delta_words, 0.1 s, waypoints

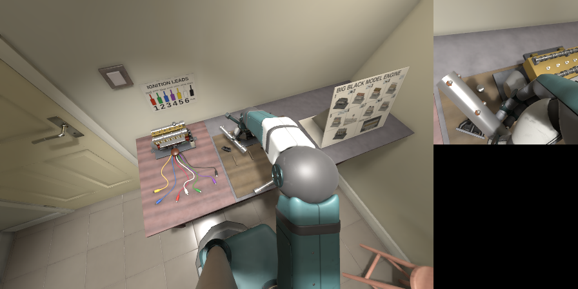R 95 677 431, -40 89 -24, 50 43 75, 18, tips 15 29 124, 24 63 125, 7 62 125. Base. Head 71 60. Camera 1709, 0 87 50, 100 0 0

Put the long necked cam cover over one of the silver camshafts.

R left 8 up 4 away 15 tipaway 4 ccw 9 tipright 2 close 14t501506499i500497499m500498499 B499500500 E499500
